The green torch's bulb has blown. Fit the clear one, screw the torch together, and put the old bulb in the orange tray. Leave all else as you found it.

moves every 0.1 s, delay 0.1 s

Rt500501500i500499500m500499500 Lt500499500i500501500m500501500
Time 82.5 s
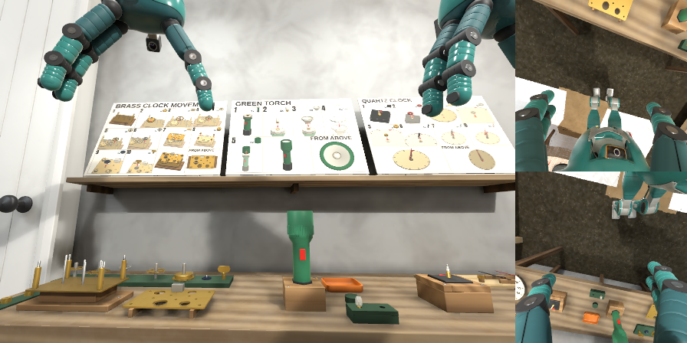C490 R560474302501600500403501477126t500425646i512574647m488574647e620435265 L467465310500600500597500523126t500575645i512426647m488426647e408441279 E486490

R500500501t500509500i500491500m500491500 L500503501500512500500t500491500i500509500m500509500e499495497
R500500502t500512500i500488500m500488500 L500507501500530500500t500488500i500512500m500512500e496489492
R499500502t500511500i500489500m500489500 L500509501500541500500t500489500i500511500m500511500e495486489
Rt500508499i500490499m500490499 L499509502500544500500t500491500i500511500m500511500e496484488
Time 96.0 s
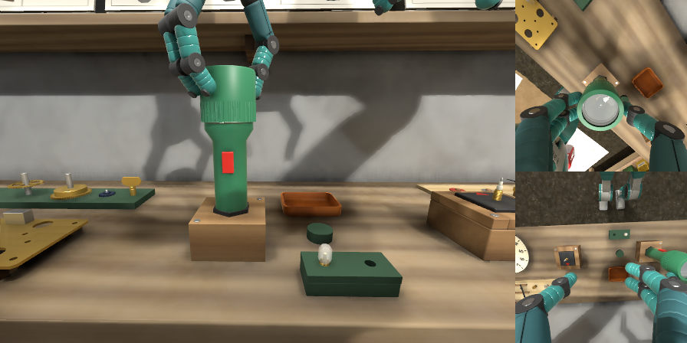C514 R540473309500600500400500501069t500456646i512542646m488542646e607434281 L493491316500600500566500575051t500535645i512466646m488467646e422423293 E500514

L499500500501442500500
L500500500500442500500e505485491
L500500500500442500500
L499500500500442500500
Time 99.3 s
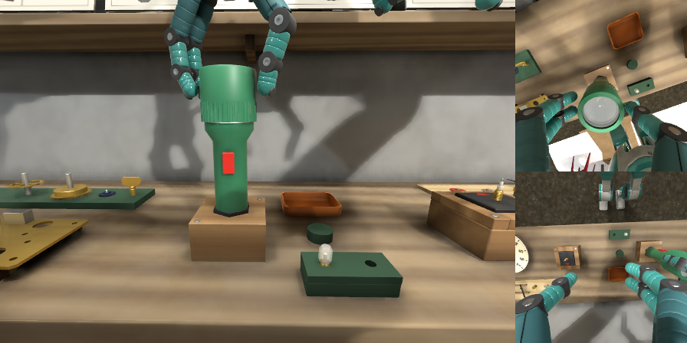C514 R540473309500600500400500501069t500456646i512542646m488542646e607434281 L493491316500600500585500447068t500543645i512459647m488458646e420435298 E500514

L499501499499557500500
L499501500499557500500e500508503
L500500500500557500500
L500499500500557500500
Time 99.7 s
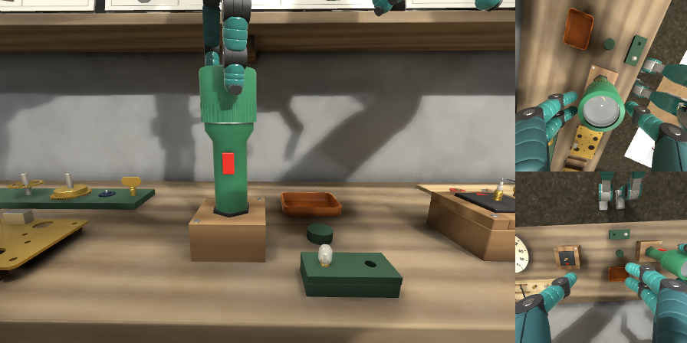C514 R540473309500600500400500501069t500456646i512542646m488542646e607434281 L493491315500600500524499403068t500543645i512459647m488458646e419438299 E500514

L499500500500558500500
L499500501500544500500
L500500500500521500500
hold
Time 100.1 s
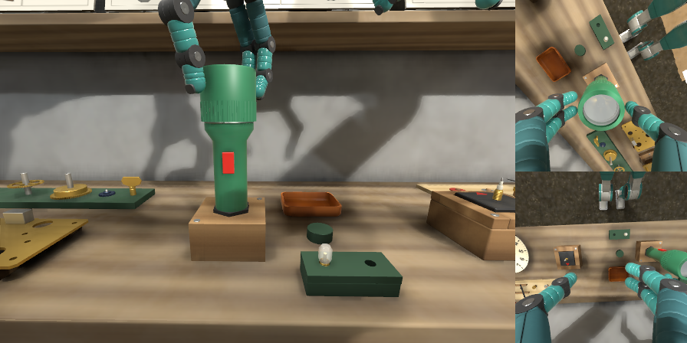C514 R540473309500600500400500501069t500456646i512542646m488542646e607434281 L492491316500600500439500421068t500543645i512459647m488458646e419443301 E500514

hold
hold
Lt500491500i500508500m500508500
Lt500497500i500502500m500502500
Lt500490499i500507499m500507499
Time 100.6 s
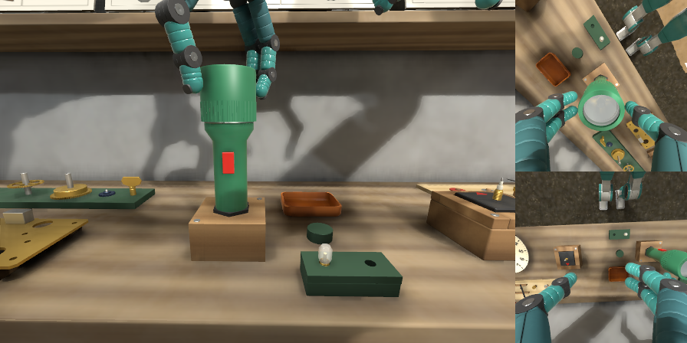C514 R540473309500600500400500501069t500456646i512542646m488542646e607434281 L492491316500600500435500424066t500542645i512459647m488459647e420443301 E500514

Lt500495500i500505500m500505500
Lt500499500
Lt500502500i500500501m500505500
L500500500500487500500t500493499i500504499m500503500e500494498
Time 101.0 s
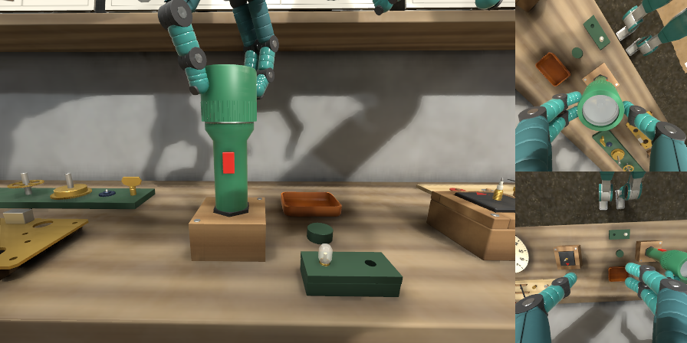C514 R540473309500600500400500501069t500456646i512542646m488542646e607434281 L492491316500600500436500424055t500537645i512465647m488465646e420443301 E500514

L500500500500464500500t500483497i500510498m500508499
L500500500500448500500t500475494i500517496m500514497
L501500500500442500500m500516497
L501500501500442500500t500476493i500518496m500518496e501488496
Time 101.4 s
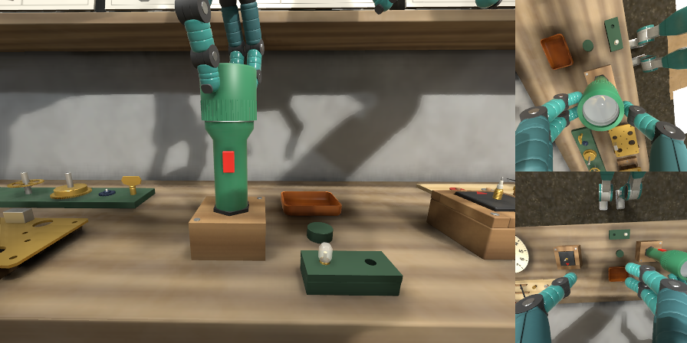C514 R540473309500600500400500501069t500456646i512542646m488542646e607434282 L492491316500600500467500406053t500536645i512466646m488466646e419440300 E500514

L501500501500442500500
L501500501501442500500
L501499501501442500500t500477494e500488495
L501500501500442500500
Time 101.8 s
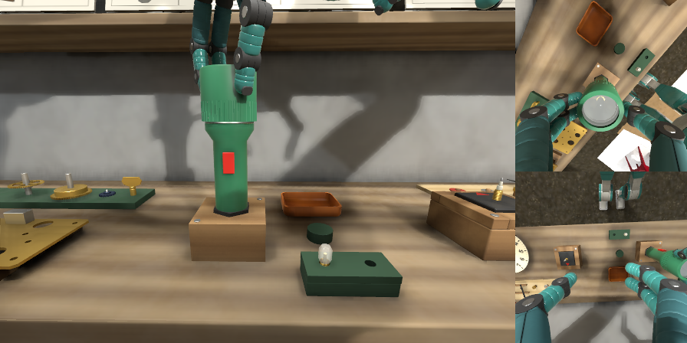C514 R540473309500600500400500501069t500456646i512542646m488542646e607434282 L493491315500600500561500421051t500535645i512466646m488466646e420436298 E500514

L501500502500442500500
L500500502500443500500e502488495
L500500502501442500500
L500500501501442500500
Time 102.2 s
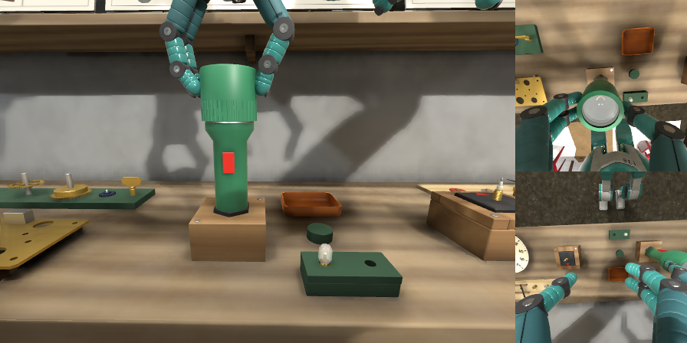C514 R540473309500600500400500501069t500456646i512542646m488542646e607434281 L493491316500600500600500496051t500535645i512466646m488466646e420431296 E500514

L500500501500442500500e503487494
L500500501500442500500
L500500501500441500500
L499500501500442500500e504487493
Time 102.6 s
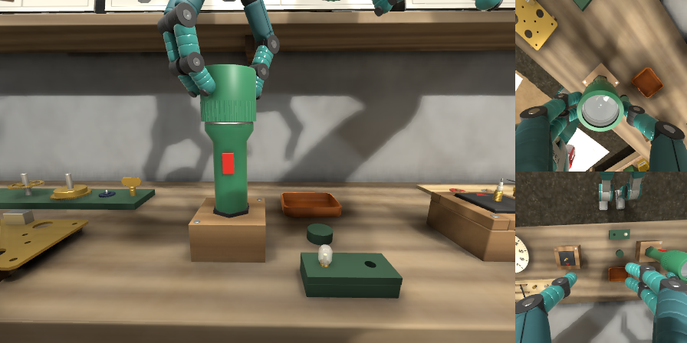C514 R540473309500600500400500501069t500456646i512542646m488542646e607434281 L493491316500600500566500575051t500535645i512466646m488466646e421425294 E500514

L499500501500442500500
L500500500500442500500
L500500500500442500500e506485491
L499500500500442500500
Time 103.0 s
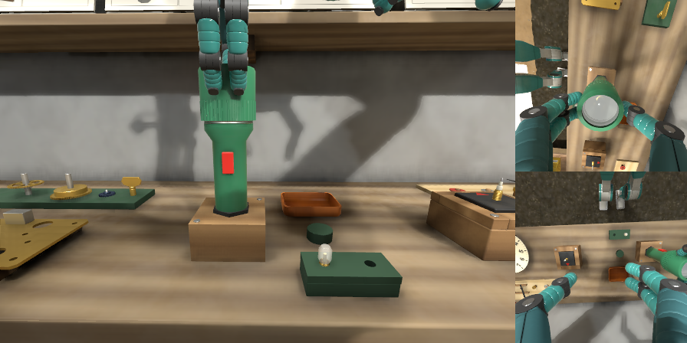C514 R540473309500600500400500501069t500456646i512542646m488542646e607434281 L493491316500600500484500599051t500535645i512466646m488466646e423420291 E500514

L499500500500442501500
L500500500500455501500
L500500500501479500500
hold
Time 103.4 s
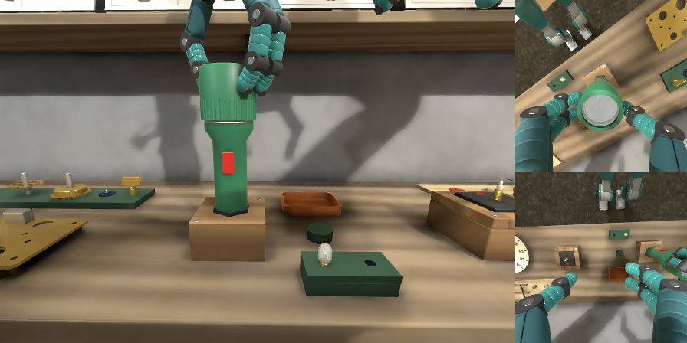C514 R540473309500600500400500501069t500456646i512542646m488542646e607434281 L492491316500600500418500557051t500535645i512466646m488466646e426414287 E500514

L500500500500500500500
hold
Lt500488498i500509499m500509499
Lt500499500i500501500m500500501
L500500500500501500500t500501500i500499500m500499500e497505503
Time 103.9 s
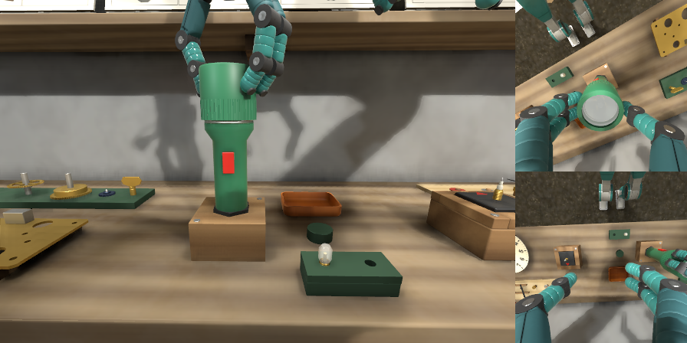C514 R540473309500600500400500501069t500456646i512542646m488542646e607434281 L492491316500600500415500553052t500535645i512466646m488466646e426414287 E500514

L500500500500502500500t500503500i500497500m500497500e496508505
L500500500500503500500t500503500i500496500m500496500e497506504
L500500500500504500500t500506500i500493500m500493500
L500500500500516500500i500495500m500495500
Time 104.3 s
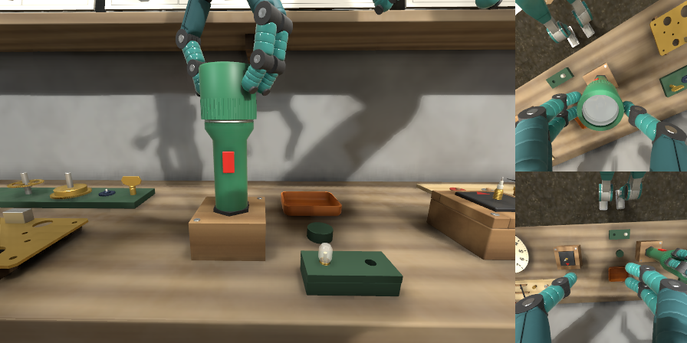C514 R540473309500600500400500501069t500456646i512542646m488542646e607434281 L492490316500600500417500556058t500538645i512463647m488463647e424416288 E500514

L500500501500538500500
L500500501500552500500
L500501500500556500500e496512507
L500500500500557500500
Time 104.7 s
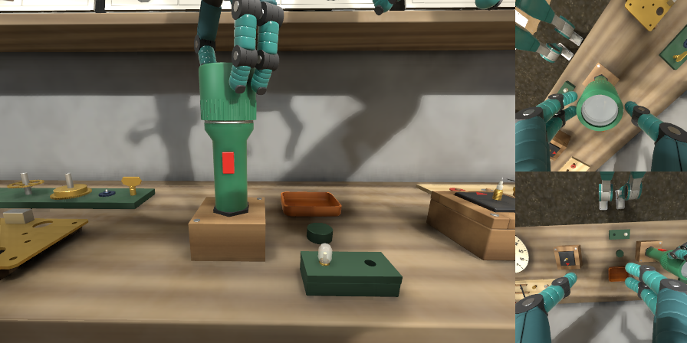C514 R540473309500600500400500501069t500456646i512542646m488542646e607434281 L492490316500600500453500588067t500543645i512459647m488459647e423420291 E500514

L501500500500557500500
L501500500500557500500
L500500500500557500500e498511506
L500500500500557500500
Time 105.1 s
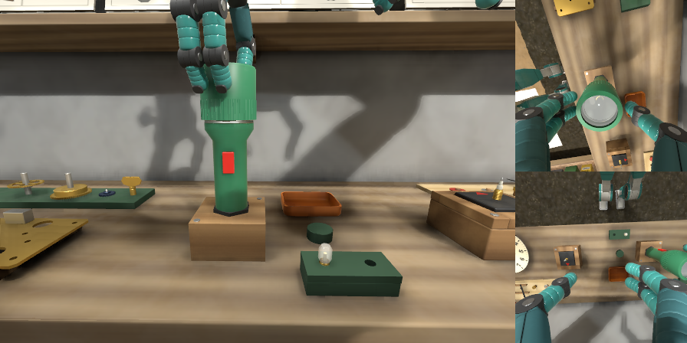C514 R540473309500600500400500501069t500456646i512542646m488542646e607434281 L493490316500600500538500593067t500543645i512459647m488459647e421426294 E500514

L500500500500557500500
L500501499500557500500e500510505
L500500499500558500500
L500500499500557500500
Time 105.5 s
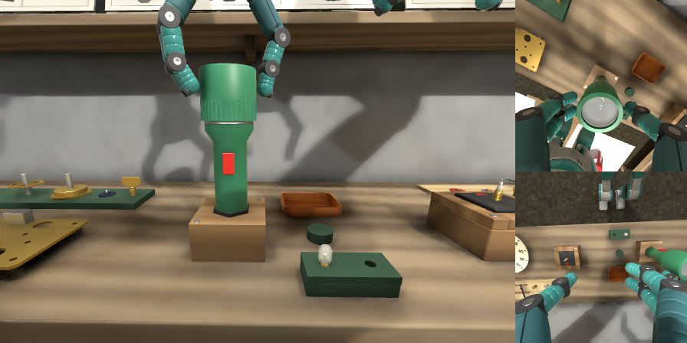C514 R540473309500600500400500501069t500456646i512542646m488542646e607434281 L493491316500600500595500531067t500543645i512459647m488459647e420431296 E500514

L500501500500557500500e500509504
L500500500500557500500e501504502
L500500500500557500500
L500500499500557500500e499508503
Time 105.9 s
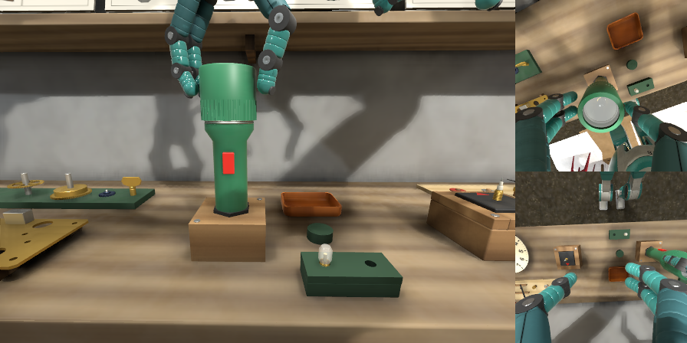C514 R540473309500600500400500501069t500456646i512542646m488542646e607434281 L493491316500600500585500447067t500543645i512459647m488459647e420434298 E500514

L500500499500557500500
L499500500500558500500
L499501500499557500500
L500500500500557501500e502507503
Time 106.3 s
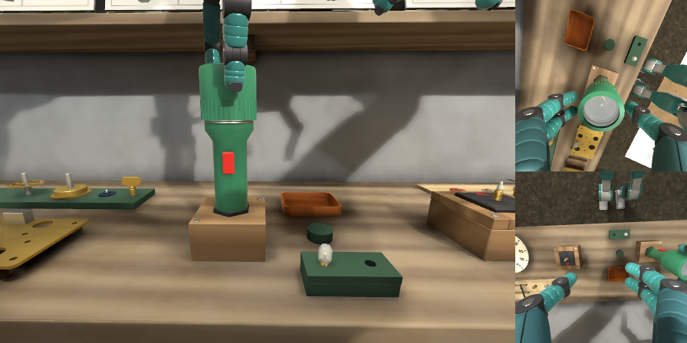C514 R540473309500600500400500501069t500456646i512542646m488542646e607434281 L493491316500600500513500401067t500543645i512459647m488459647e419439299 E500514

L500500501500557500500
L500500500500544500500
L499501500500521500500
hold
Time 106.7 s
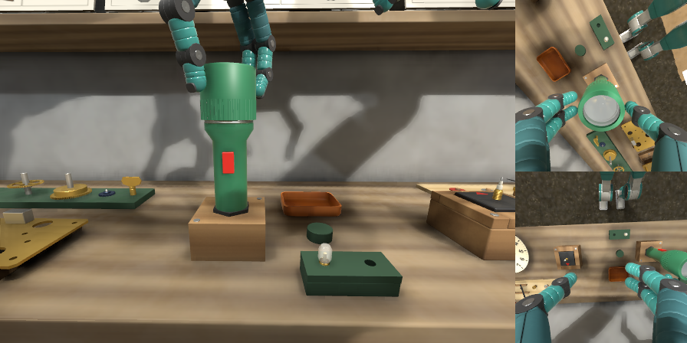C514 R540473309500600500400500501069t500456646i512542646m488542646e607434281 L492491316500600500439500421067t500543645i512459647m488459647e420443301 E500514

L500500500
hold
Lt500491500i500508500m500508500
Lt500497500i500502500m500502500
Lt500490499i500508499m500508499
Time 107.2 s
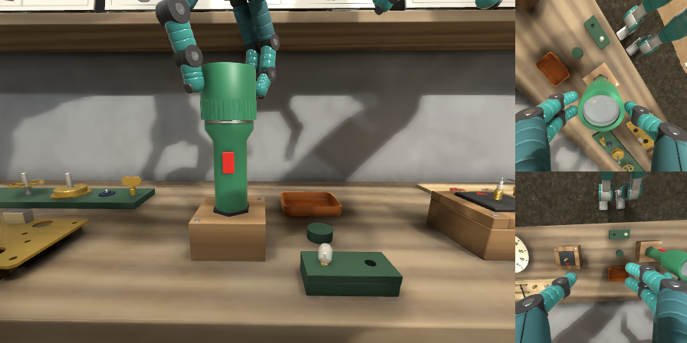C514 R540473309500600500400500501069t500456646i512542646m488542646e607434281 L492491316500600500436500423061t500539645i512461647m488461647e420443301 E500514

Lt500495500i500505500m500505500
Lt500499500m500505500
Lt500499500i500501500m500501500
Lt500490498i500506499m500506499
Lt500481496i500512498m500512498
Lt500476494i500517497m500516497
hold
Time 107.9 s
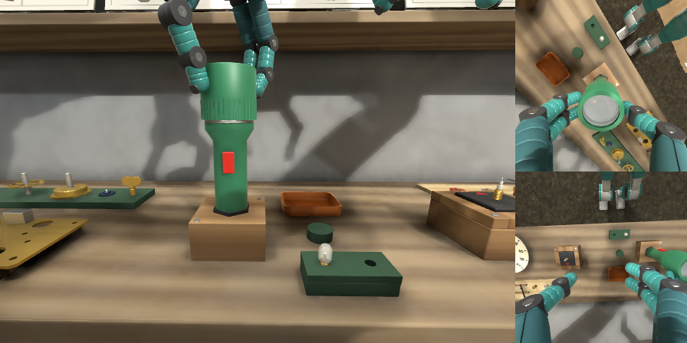C514 R540473309500600500400500501069t500456646i512542646m488542646e607434281 L492491316500600500436500423052t500535645i512465646m488467646e420443301 E500514

L500500500500487500500t500477494i500518496m500517496
L500500500500464500500e500491497
L501500500500448500500
L501499500500442500500
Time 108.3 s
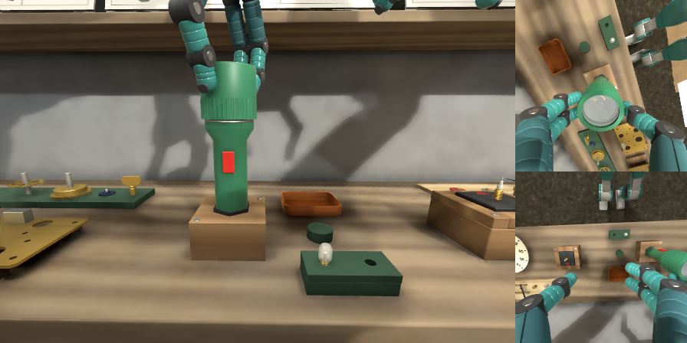C514 R540473309500600500400500501069t500456646i512542646m488542646e607434282 L492490316500600500466500406051t500535645i512466646m488467646e419441300 E500514

L501499501500441500500
L501500501500442500500e500489496
L501500501501442500500
L501500501501442500500
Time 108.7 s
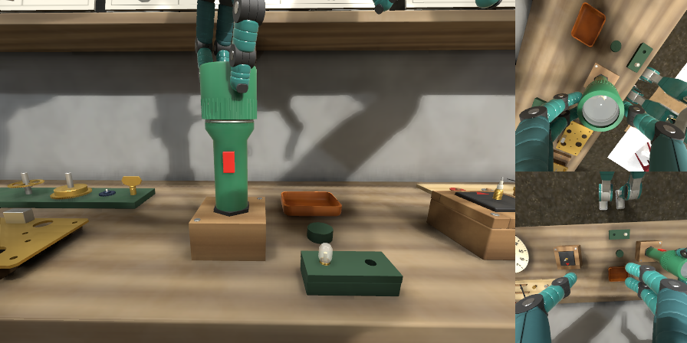C514 R540473309500600500400500501069t500456646i512542646m488542646e607434282 L493491315500600500552500414051t500535645i512466646m488467646e420437299 E500514

L501499501500442500500e501488495
L501500502500442500500
L500500502501441500500
L500500501501442500500e501487494
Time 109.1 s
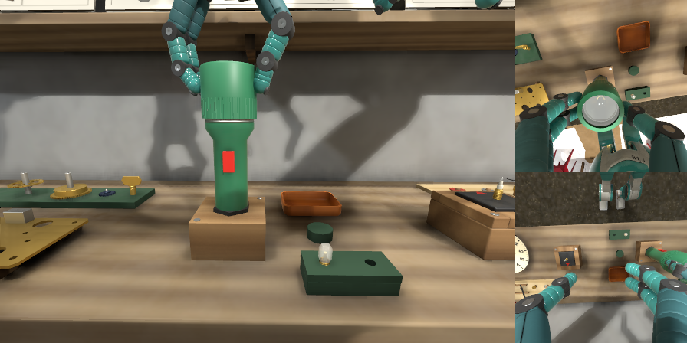C514 R540473309500600500400500501069t500456646i512542646m488542646e607434282 L493490316500600500599500485051t500535645i512466646m488467646e420432297 E500514

L500500501500442500500
L500500501500442500500
L500500501500442500500e503487494
L499500501500442500500
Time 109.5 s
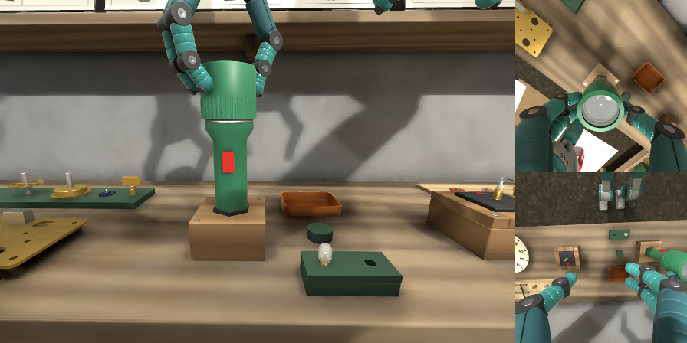C514 R540473309500600500400500501069t500456646i512542646m488542646e607434282 L493490316500600500574500567051t500535645i512466646m488467646e421427295 E500514

L499500501501442500500
L499500500500442500500e504486492
L500500500500442500500
L500500500500442500500
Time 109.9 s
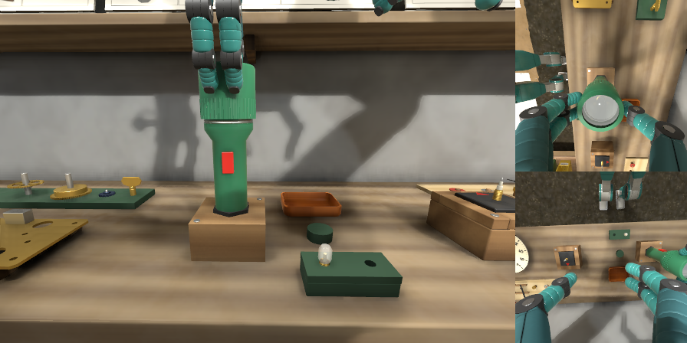C514 R540473309500600500400500501069t500456646i512542646m488542646e607434281 L493490316500600500495500600051t500535645i512466646m488467646e422421291 E500514

L499500500500442500500
L499500500500442501500e507485491
L500500500500455501500
L500500500500478500500
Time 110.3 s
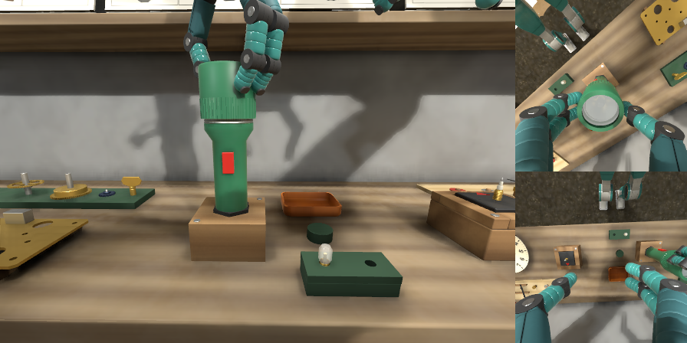C514 R540473309500600500400500501069t500456646i512542646m488542646e607434281 L492490316500600500421500561051t500535645i512466646m488467646e425416288 E500514

hold
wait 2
Lt500488498i500509499m500509499
L500500500500501500500t500499500i500500501m500500501
L500500500500502500500t500502500i500499500m500498500
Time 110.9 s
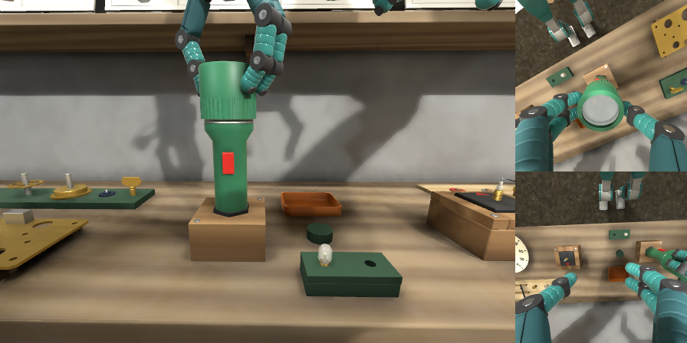C514 R540473309500600500400500501069t500456646i512542646m488542646e607434281 L492490316500600500415500553051t500535645i512466646m488467646e425414287 E500514

L500500500500503500500t500503500i500498500m500497500
L500500500500504500500t500503500i500497500m500497500
L500500500500508500500t500506500i500494500m500493500
L500500500500526500500m500494500
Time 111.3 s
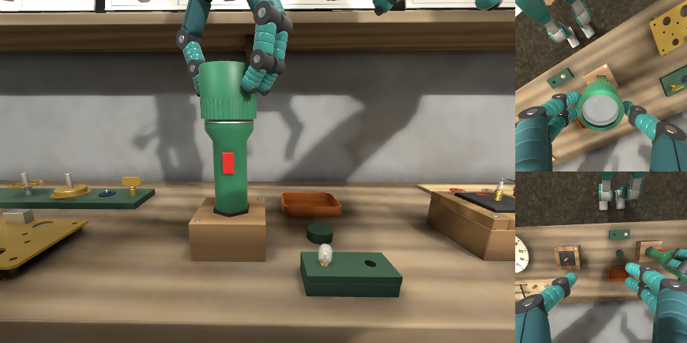C514 R540473309500600500400500501069t500456646i512542646m488542646e607434281 L492490316500600500417500556057t500538645i512463647m488464647e425415287 E500514

L500500500500546500500
L500501501500555500500e495512507
L500500501500557500500
L501500500500557500500
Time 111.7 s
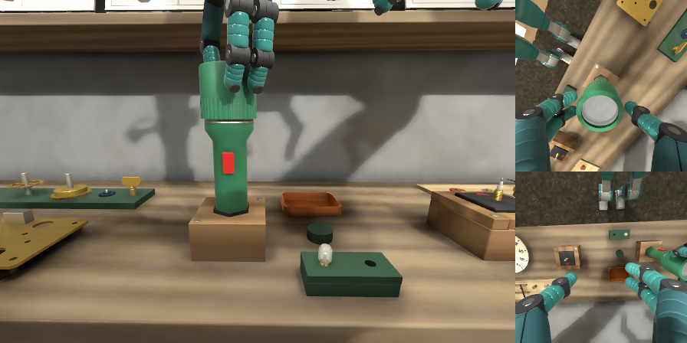C514 R540473309500600500400500501069t500456646i512542646m488542646e607434281 L492490316500600500463500593067t500543645i512458647m488458647e423419290 E500514

L501500500500557500500
L500500500500557500500e497511506
L500500500500557500500
L500500499500557500500
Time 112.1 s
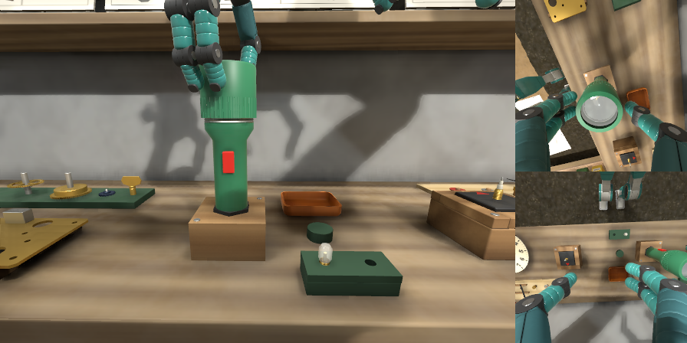C514 R540473309500600500400500501069t500456646i512542646m488542646e607434281 L493490316500600500547500588068t500543645i512458647m488458647e422424293 E500514

L500500499500557500500e498510505
L500500500500557500500
L500501500500557500500
L500501499499557500500
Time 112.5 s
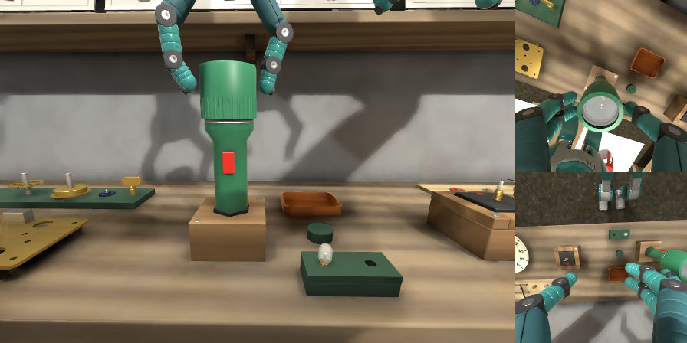C514 R540473309500600500400500501069t500456646i512542646m488542646e607434281 L493490316500600500598500520068t500543645i512458647m488458647e420430296 E500514

L500500499500557500500e499509504
L500500500500557500500
L500500500500558500500
L500501500500557500500e500510504
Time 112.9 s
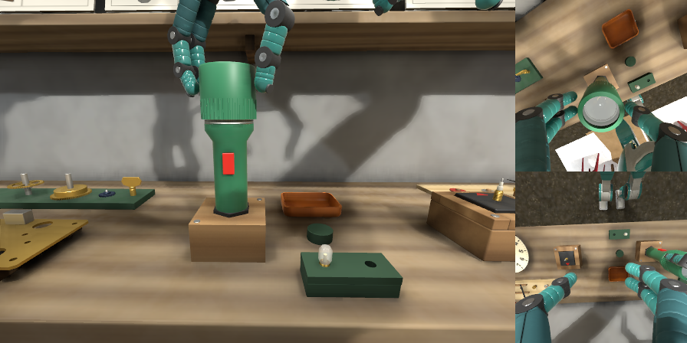C514 R540473309500600500400500501069t500456646i512542646m488542646e607434281 L493490316500600500579500438068t500543645i512458647m488458647e420435298 E500514

L500500500500557500500
L499500500500557500500
L499500500500553500500
L500500500500533501500e501502501
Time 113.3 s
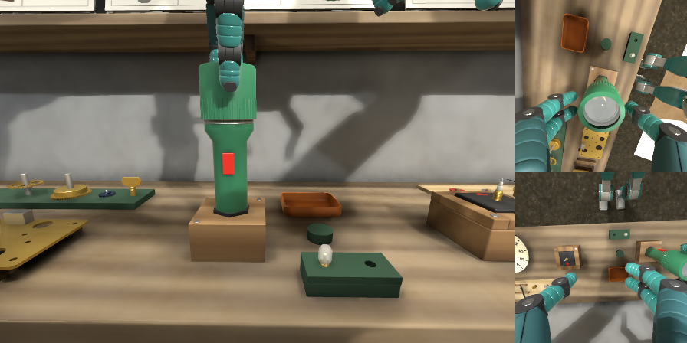C514 R540473309500600500400500501069t500456646i512542646m488542646e607434281 L492490316500600500503500400068t500543645i512458647m488458647e419440300 E500514

hold
L500500500500502500500
L500500500
hold
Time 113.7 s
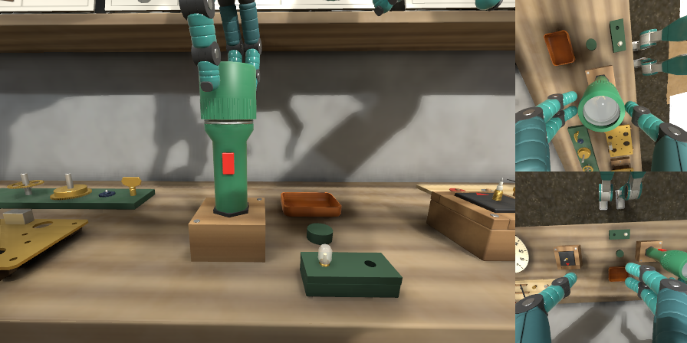C514 R540473309500600500400500501069t500456646i512542646m488542646e607434281 L492491316500600500474500403068t500543645i512458647m488458647e420441300 E500514

Lt500496500i500504500m500504500
Lt500489500i500511500m500511500
Lt500494500i500504500m500504500
Lt500498500i500502500m500502500
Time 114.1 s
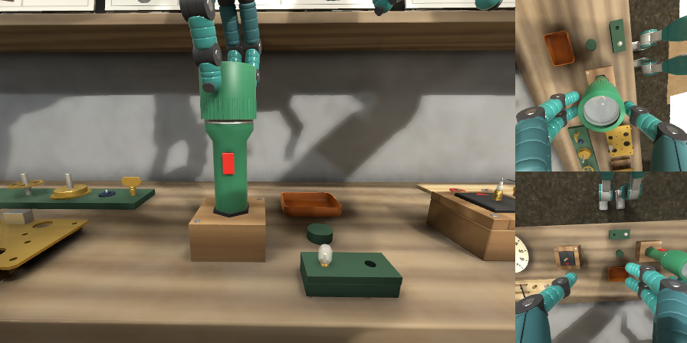C514 R540473309500600500400500501069t500456646i512542646m488542646e607434281 L493490316500600500474500403057t500537646i512463647m488464647e420441300 E500514

Lt500498500i500501500m500501500
Lt500489498i500509498m500509498
Lt500480496i500515497m500515497
Lt500476494i500518496m500517496
L500500500500496500500i500516497
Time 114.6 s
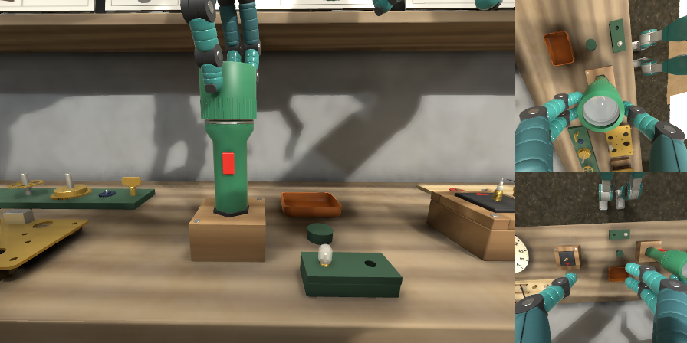C514 R540473309500600500400500501069t500456646i512542646m488542646e607434281 L492491315500600500474500403052t500535645i512467646m488467646e420441300 E500514

L500500500500475500500t500477494i500517497m500517497
L500499501500453500500
L500499501500444500500
L501500500500442500500m500517496e500487495
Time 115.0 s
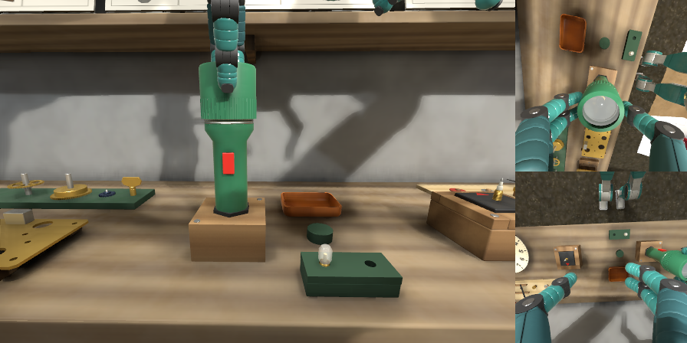C514 R540473309500600500400500501069t500456646i512542646m488542646e607434281 L492490316500600500521500402051t500535645i512467646m488467646e420439299 E500514

L501500501500442500500
L501500501500442500500
L500500501500442500500
L500500501501442500500e500487494
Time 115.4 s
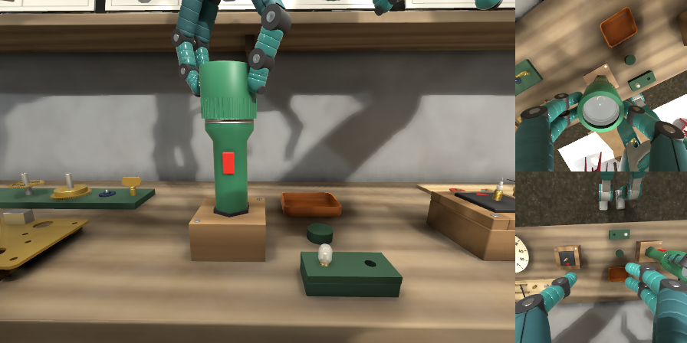C514 R540473309500600500400500501069t500456646i512542646m488542646e607434281 L493490316500600499583500445051t500535645i512467646m488467646e420435298 E500514

L500500500501442500500
L500500501500442500500
L500500501500442500500e502489495
L500500501500443500500
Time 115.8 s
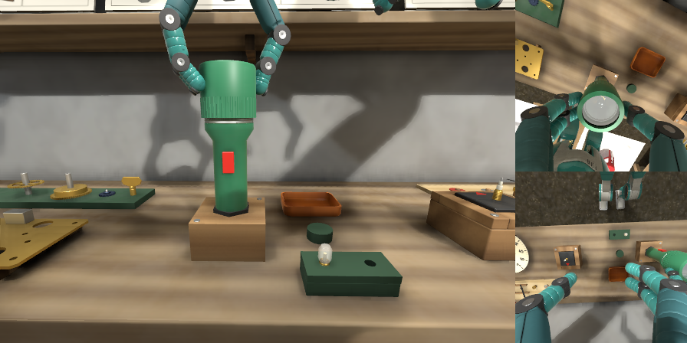C514 R540473309500600500400500501069t500456646i512542646m488542646e607434282 L493490316500600500592500540051t500535645i512467646m488467646e420430296 E500514

L500500500500442500500e503486493
L500500500500442500500
L500500501501442500500
L500500501501442500500
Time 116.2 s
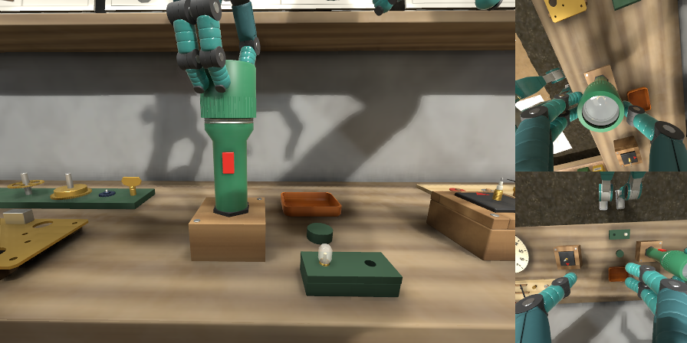C514 R540473309500600500400500501069t500456646i512542646m488542646e607434281 L493490316500600500528500596051t500535645i512467646m488467646e422424293 E500514

L499500500500442500500e505485491
L499499500500442500500
L500499500501442500500
L500499500501446500500
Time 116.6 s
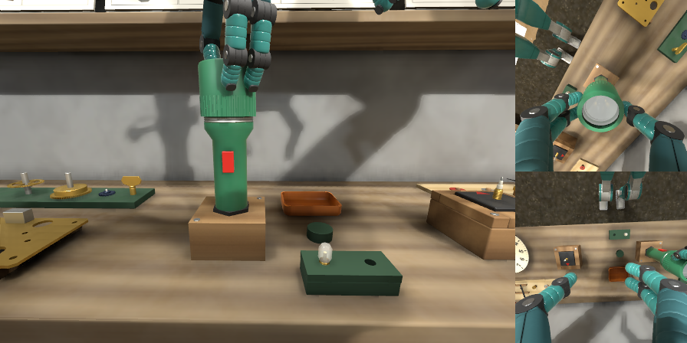C514 R540473309500600500400500501069t500456646i512542646m488542646e607434282 L492490316500600500443500582051t500535645i512467646m488467646e423418289 E500514

L499497500500467500500
L500496500
L500496500500498500500
L500498500
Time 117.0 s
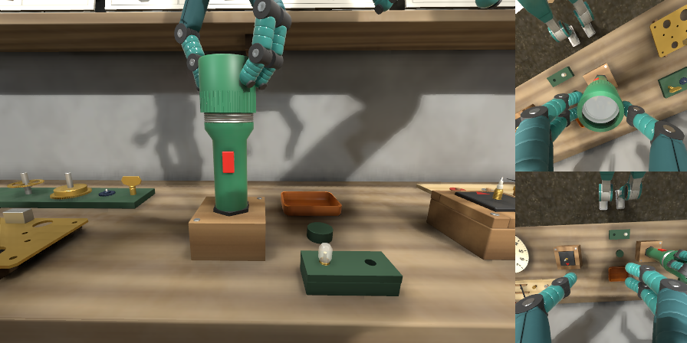C514 R540473309500600500400500501069t500456646i512542646m488542646e607434281 L492489316500600500415500553051t500535645i512467647m488467646e425414287 E500514

hold
hold
L500492500
L500484500e497502501
L500481500e497501501
